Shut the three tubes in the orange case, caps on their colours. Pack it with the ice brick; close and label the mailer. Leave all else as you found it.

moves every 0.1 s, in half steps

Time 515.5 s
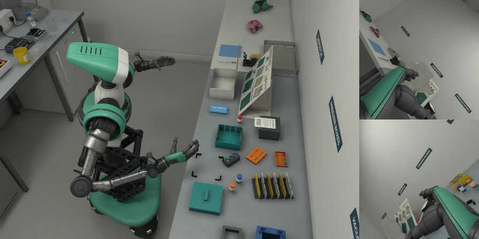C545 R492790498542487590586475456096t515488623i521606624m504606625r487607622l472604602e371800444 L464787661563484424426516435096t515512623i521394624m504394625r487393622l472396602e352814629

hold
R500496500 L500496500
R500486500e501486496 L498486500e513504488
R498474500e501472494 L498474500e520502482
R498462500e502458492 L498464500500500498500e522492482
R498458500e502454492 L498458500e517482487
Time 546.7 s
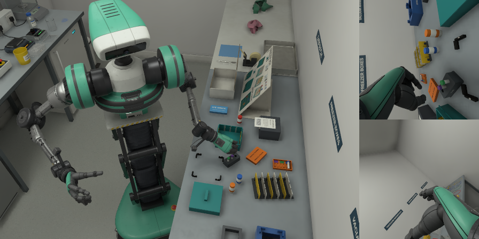C545 R408737403598486487484475405096t515488623i521606624m504606625r487607622l472604602e315744498 L551806498561567542443500582007t515469625i515438625m507457574r490460566l478461560e495761581

L500592502
L500574500
L500542500
L500516500
hold
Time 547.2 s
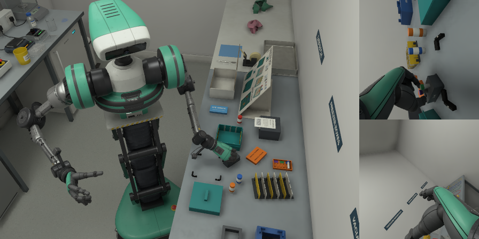C545 R408737403598486487484475405096t515488623i521606624m504606625r487607622l472604602e315744498 L551822498561567542443500582012t515472625i516434625m507457575r490460566l478461560e493764578

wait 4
L502498502
hold
hold
hold
L504500501t500493500i500505500
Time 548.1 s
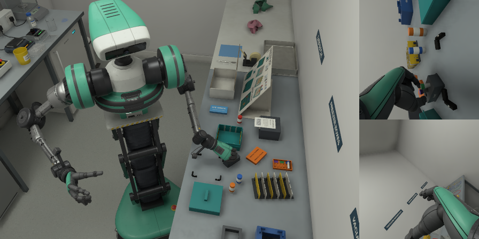C545 R408737403598486487484475405096t515488623i521606624m504606625r487607622l472604602e315744498 L552821498561567542443500582011t515472625i516435625m507457575r490460566l478461560e494764578

L508500500
Lt500493500i500505500
Lt500494500i501505500
Lt500495500i501505500
L500500500t500494500i501505500
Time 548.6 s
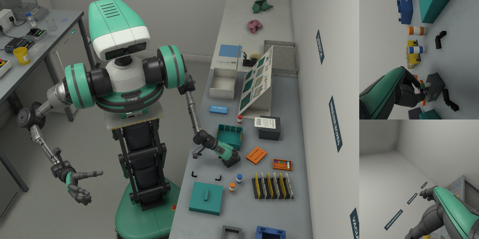C545 R408737403598486487484475405096t515488623i521606624m504606625r487607622l472604602e315744498 L553821498561567542443500582000t515463625i516442626m507457574r490460566l478461560e494764578

Lt500498500i500503500
L500496500t500495498i500505498m500500498r500500499l501500499
L500476500m500500497r500500497l501500498e509494506
L504454501500498502500t500494498i501505498m500500497l501500497
L518446500490492510500m500500497r500500497
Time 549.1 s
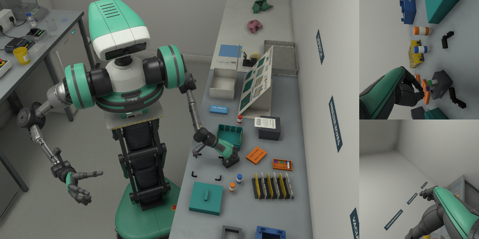C545 R408737403598486487484475405096t515488623i521606624m504606625r487607622l472604602e315744498 L553816498560568542443500582000t515458624i517446625m507457572r490460563l479461557e495763579

L537452500480486518500m500500497r500499498l500499498
L555468500470480524500t500500501i500499501m500500503r500500503l500500503
L567484500465476529500t500499501i500502501
L571492501463472531500
L571496501462472533500t500497499i500502499
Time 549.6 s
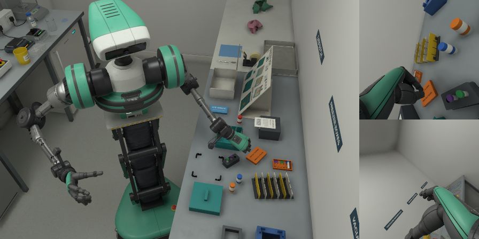C545 R408737403598487487484475405096t515488623i521606624m504606625r487607622l472604602e315744498 L567811498534589530427505568000t515459625i516446626m507457574r490460566l479461560e498763578

L571498501462472533500t501493498i501506498m500500498r500499498l500500499
L571500501460474532500m500500497r500500497l500500497
L571504503460474532500m500500497r500500497e531502480
L571508503463474531500t500495498m500500497r500500497l501500497
L573512503463472531500r500499498l500499498
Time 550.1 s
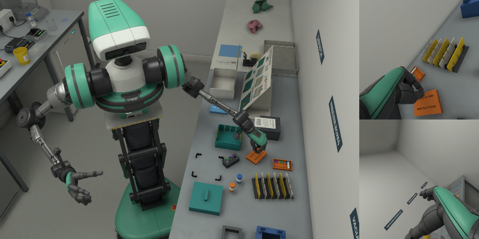C545 R408737403598487487484475405096t515488623i521606624m504606625r487607622l472604602e315744498 L584813497502600503412501547000t515457625i517446626m507457570r490460562l479461556e505764572

L571516505460472532500m500500498r500499498
L571520505460472532500i501505498l500499499
L569522504463472531500
L569526504463472531500t501495498
L569528504463472531500i500504499
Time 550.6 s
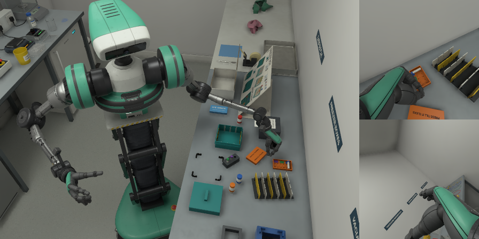C545 R408737403598487487484475405096t515488623i521606624m504606625r487607622l472604602e315744498 L601818497478592467405486527000t515458624i517446626m507457569r490459561l478460555e514765562

L569530504463474531500t500496498
L565528504465474529500
L540520504475482519500
L516508503
L500502502
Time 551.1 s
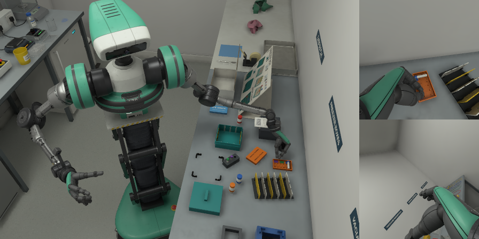C545 R409737403598487487484475405096t515488623i521606624m504606625r487607622l472604602e315744498 L611823496469578445405474517000t515458624i516447626m507457569r490459561l478460555e524763552

hold
hold
Li501503499
hold
Lt501496499
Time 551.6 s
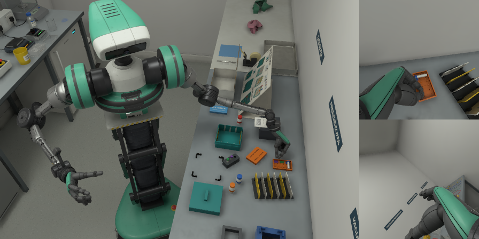C545 R408737403598487487484475405096t515488623i521606624m504606625r487607622l472604602e315744498 L611823497470578446405475517000t515458624i517446626m507457569r490459561l478460555e523763552

hold
hold
L474492498515510489500t500498499i500502499
L447482497530520476500t500505500i499495500m500500502r500500502l500500502
L431476496537526469500t500514500i499488500m500500505r500501505l500501504
L429474495535528469500t500515500i499486500m500500505
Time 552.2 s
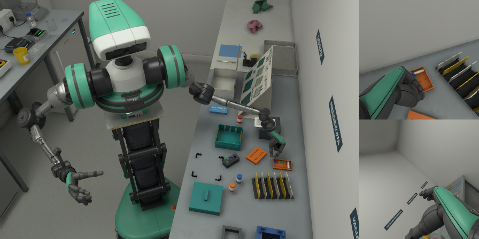C545 R408737403598487487484475405096t515488623i521606624m504606625r487607622l472604602e315744498 L603820497476590463404484524000t515463624i516442626m507457571r490459563l478460557e516765560

L429476495535528469500i499490500m500500502r500500502l501501503
L431476496537526469500i499495500m499500501r500500501
L432478494537526471500
L432480494537526471500m500500501
L429480495535528471500
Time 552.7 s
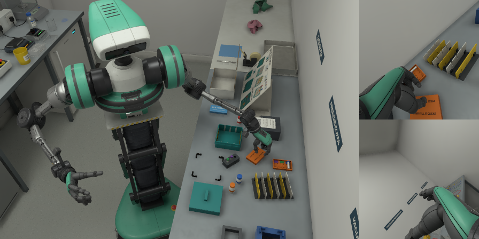C545 R408737403598486487484475405096t515488623i521606624m504606625r487607622l472604602e315744498 L588815497495600493409498541015t515474624i515432626m506457574r490460566l479461560e506765570

L429482497537528469500t500499500
L431482498537526469500
L431482498537526469500
L431482498537526469500
L431484498537526469500
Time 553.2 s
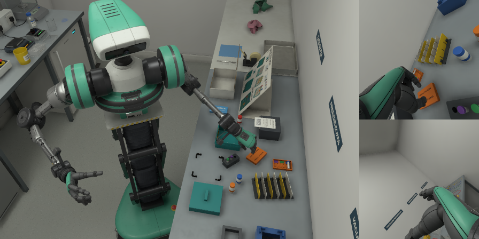C545 R408737403598486487484475405096t515488623i521606624m504606625r487607622l472604602e315744498 L571810498525594522422506562014t515473624i515432626m507457574r490460566l479461560e499763577

L431484498537526471500e493488521
L431484499537526471500e498486520
L431486499537526469500e501488516
L434486500535524471500
L459492501523516480500
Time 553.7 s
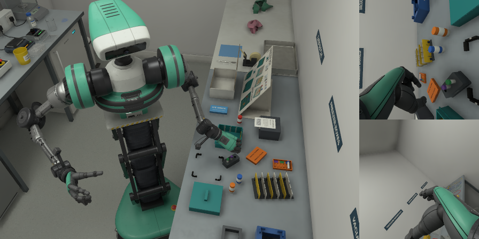C545 R408737403598486487484475405096t515488623i521606624m504606625r487607622l472604602e315744498 L555805498555573540439502579014t515473624i515432626m507457574r490460566l479461560e498760581

L485496501
L500500500
hold
hold
L497540495i500501500
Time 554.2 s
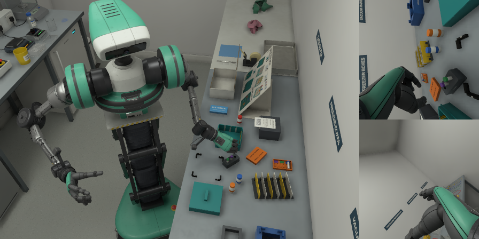C545 R408737403598487487484475405096t515488623i521606624m504606625r487607622l472604602e315744498 L551804498561567542443500582014t515473624i515432626m507457574r490460566l479461560e498760582

L494578491t500497499i500504499m500500498r500500498l500500498
L493590492t501500500i500501500m499500500r499500500l499500500
L497574495t500497500i500503500m500500499r500500499l500500499
L498544500t500498500i500501500m500500498r500499498l500499498
Lt500497500i500502500m500500497r500500497
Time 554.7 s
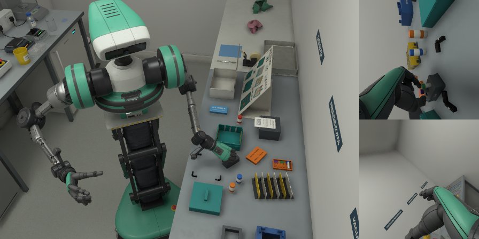C545 R408737403598487487484475405096t515488623i521606624m504606625r487607622l472604602e315744498 L550821497561567542443500582010t515471624i515435625m506457573r490460564l478461558e495764577

L500500500t500501500i500498500m500500502r500500502l500500501
Lt500502501m500500502r500500502l500500502
Lr500500502
Lm500500501r500500501l501500501
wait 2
L500498500
hold
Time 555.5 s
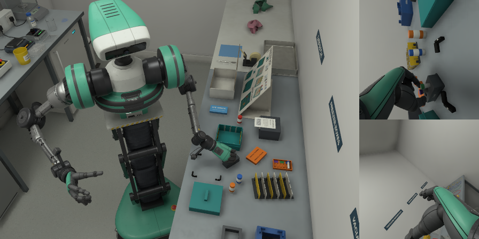C545 R408737403598486487484475405096t515488623i521606624m504606625r487607622l472604602e315744498 L550821497561567542443500582012t515472625i515433626m506457574r490460566l479461560e495764577

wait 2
L502500500t500494500i500503501
hold
Lt500494500i500505500
Lt500495500i501507500
Lt500495500i501507500
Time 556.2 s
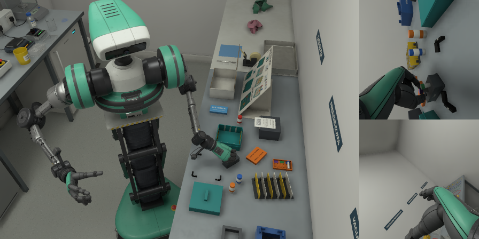C545 R408737403598486487484475405096t515488623i521606624m504606625r487607622l472604602e315744498 L550821497561567542443500582003t515465625i516438626m506457574r490460566l479461560e496764577

Lt500495500i501506500
Lt500497499i500504499
L500496500t500495498i500506498m500500498r500500498l500500498
L500476500m500500497r500500497e509496506
L504454501500498502500i501506498m500500497l500500497e510492510
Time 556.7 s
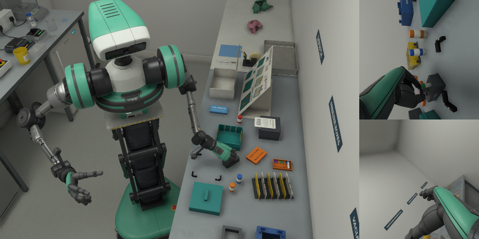C545 R408737403598486487484475405096t515488623i521606624m504606625r487607622l472604602e315744498 L550820497561567542443500582000t515464625i516441626m506457573r490460564l479460558e496763578

L518446500492492509500m500500497r500500497e510492508
L539450500480486516500
L557468502470480524500
L569484502465474529500t501495498m500499498r500499499l500499499
L575492502462472533500
